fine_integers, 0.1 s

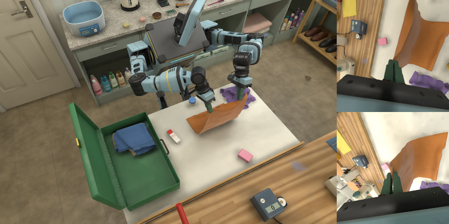R 629 -72 271, 43 16 -89, -90 0 -44, 4. L 632 110 276, 44 -16 -89, -90 -2 -44, 3. Base. Camera 1187 -538 1240, -54 23 -81, 42 91 -3
62860,-7184,27128,-19422,18663,-2869,426,63183,10996,27639,-20059,20470,-6345,251,0,0,0

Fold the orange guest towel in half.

64669,-7121,25439,-19522,18787,-2696,0,64901,11100,25849,-20203,20580,-6181,0,2,8,0
